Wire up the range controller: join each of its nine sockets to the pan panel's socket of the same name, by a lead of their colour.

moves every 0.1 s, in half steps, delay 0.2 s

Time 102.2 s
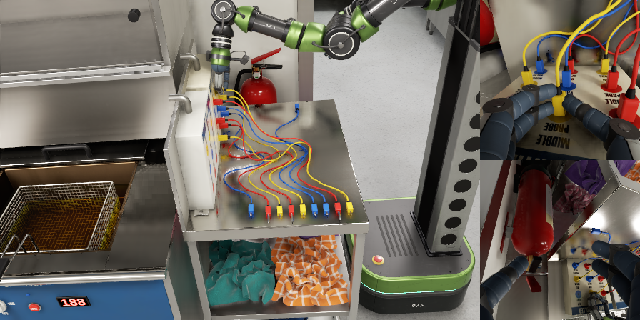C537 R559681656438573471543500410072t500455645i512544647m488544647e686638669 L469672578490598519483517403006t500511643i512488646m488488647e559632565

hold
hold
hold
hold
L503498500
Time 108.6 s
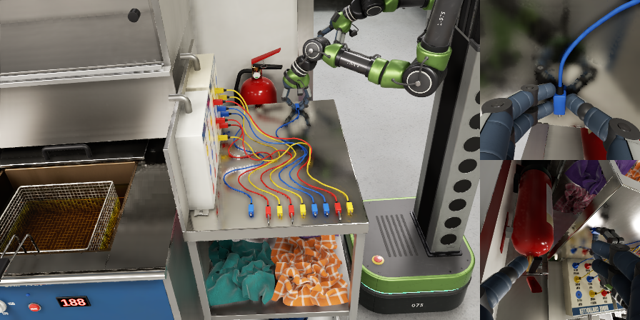C537 R558681657438573471543500410072t500455645i512544647m488544647e685638669 L531712613503599515400503500010t500514646i512487647m488487647e618661555

Lt500476487i500517492m500519491
Lt500481491i500515494m500516493
hold
L502496499
L500484497
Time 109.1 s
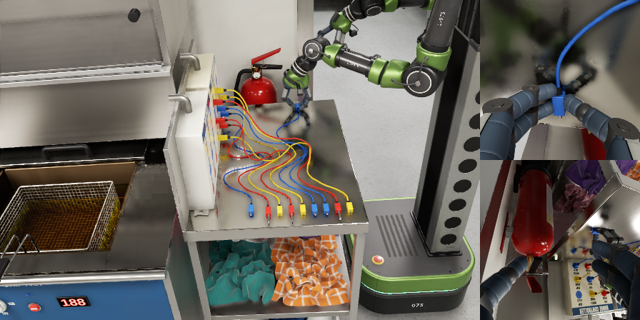C537 R558681657438573471543500410072t500455645i512544647m488544647e685638669 L531713612504599515400504500006t500511644i512488646m488487646e618661555

L500466497
L499436493502490499500
L496410490503476497500
L491390487505454496500
L487382485503438495500
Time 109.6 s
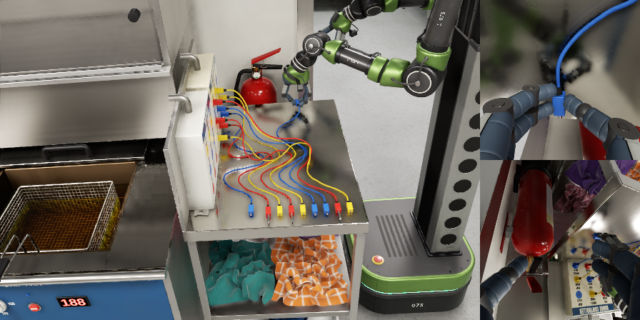C537 R558681657438573471543500410072t500455645i512544647m488544647e685638669 L531706612503599516400504498006t500511644i512488646m488487646e618661555

L479382482505426493500t500479489i500517492m500518492
L470384478503420492500t500477487i500519491m500520491
L455390473503418492500t500474485i500521490m500522489
L440400470503418492500
L422418465505418493500
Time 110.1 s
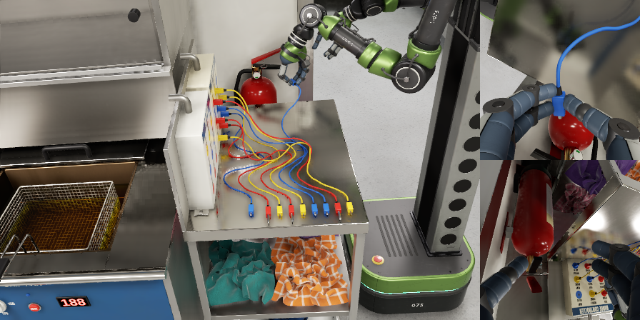C537 R558681657438573471543500410072t500455645i512544647m488544647e686638669 L527684609499598520411508455006t500511644i512488646m488487646e611659560

L407436464505420493500
L398456462505420493500t500480490i500516493m500518492
L390472463505420493500t500483492i500514494m500516494
L383486464505424496500m500516493
L379498468504432499500
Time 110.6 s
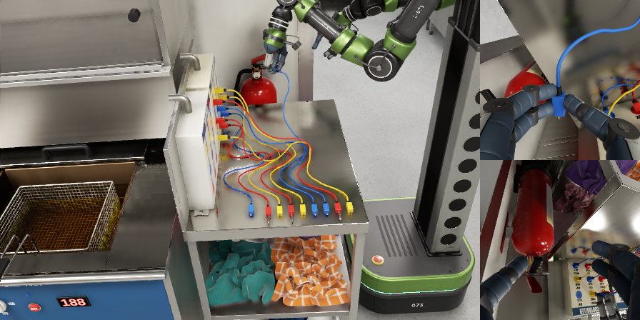C537 R558681657438573471543500410072t500455645i512544647m488544647e686638669 L510670602493598521449514415006t500511644i512488646m488487646e592653568

L370508470504452499500
L370514476502470496500t500480490i500516493m500518492
L389514483t500477487i500519491m500520490
L420510490t500475485i500521490m500522489
L456506496
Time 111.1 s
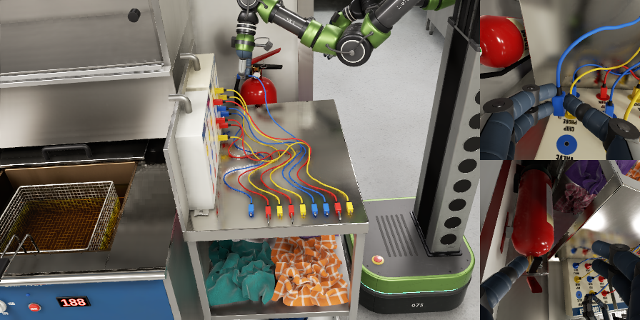C537 R558681657438573471543500410072t500455645i512544647m488544647e686638669 L482671597489597519485518403006t500511644i512488646m488487647e568638572

Lt500475486
Lt500478488i500519491m500521490
L502498499t500483492i500514494m500516493
hold
hold
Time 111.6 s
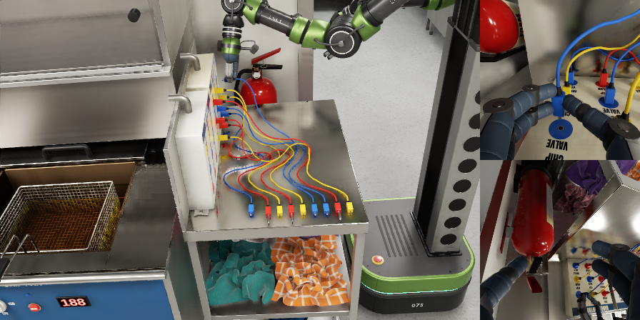C537 R558681657438573471543500410072t500455645i512544647m488544647e686638669 L476672596489597519486518403006t500510643i512488646m488487646e563634573

L492498499499500498500
L483498499499502496500
L477496498
L477498498
L479498497
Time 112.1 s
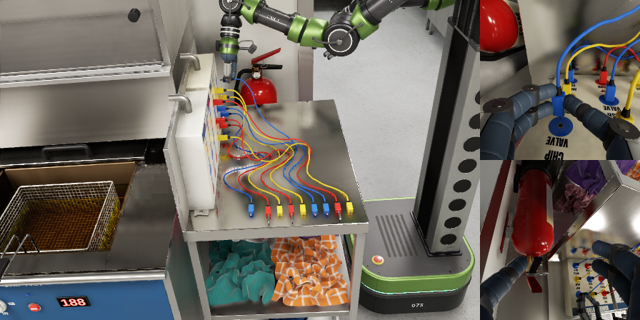C537 R558681657438573471543500410072t500455645i512544647m488544647e686638669 L474672596490598519486517403006t500511644i512488646m488487647e562633573

L480498499
L480498499
L477496498500500503500t500481490i500516493m500517492
L472498498500498506500t500479489i500518492m500519491
L470498497t500476487i500520491m500522490
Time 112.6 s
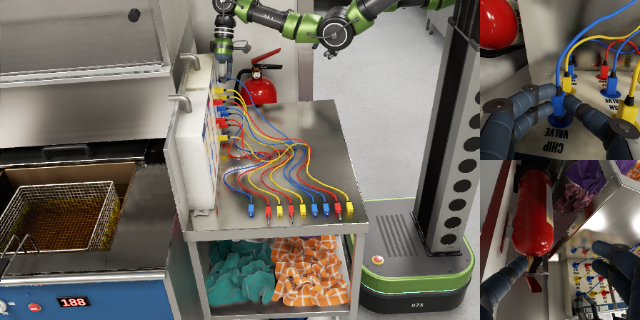C537 R558681657438573471543500410072t500455645i512544647m488544647e686638669 L471672596491598519485517403006t500511644i512488646m488487647e558628574

L472498498t500475486i500521490m500523489
L480500499
L490498498500500503500
L499498498
L499498498500500500500
